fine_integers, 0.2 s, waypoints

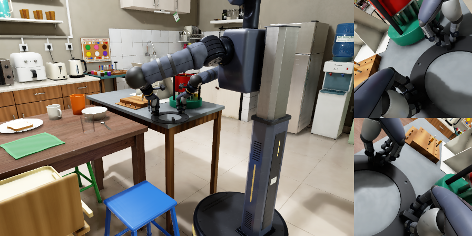R 440 93 822, -6 4 -100, 99 11 -5, 9, tips 15 34 124, 20 58 126, 4 59 125, -12 53 122, -28 54 109. L 504 246 821, -6 2 -100, -59 80 5, 9, tips 15 -35 124, 21 -59 125, 4 -59 125, -12 -54 122, -28 -55 109. Base. Camera -681 945 1248, 77 -56 -32, -59 -81 0
44028,9334,82156,-20486,-22931,143,933,1484,3425,12439,2009,5838,12556,361,5878,12495,-1247,5268,12191,-2798,5449,10883,50440,24575,82096,9662,-29397,-641,939,1495,-3483,12439,2121,-5915,12528,361,-5928,12517,-1239,-5358,12160,-2797,-5528,10882,0,0,0

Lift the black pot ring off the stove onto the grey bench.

44036,9345,82832,-20490,-22917,203,1447,1483,3084,12435,2010,6190,12552,364,6230,12492,-1247,5729,12191,-2798,5911,10883,50454,24591,82828,9725,-29362,-654,1476,1494,-3186,12439,2118,-6311,12525,364,-6276,12515,-1239,-5820,12160,-2797,-5990,10882,0,0,-5
